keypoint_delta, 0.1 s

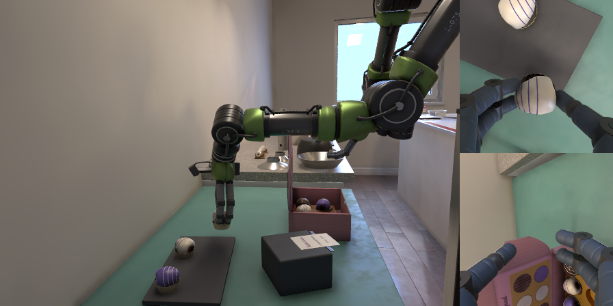R 313 199 1122, -77 57 28, 58 81 -7, 44, tips 0 -31 146, 12 29 147, -12 30 147. L -33 307 812, -7 99 -12, -19 11 98, 35, tips 0 27 145, 12 -25 146, -12 -26 147. Base. Camera 394, -1 18 98, 100 4 0

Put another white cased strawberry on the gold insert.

R500500500498496500504503499t500499500i500500500m500500500 L549476470503499484501502515t500494498i500504499m500506499 B500500500
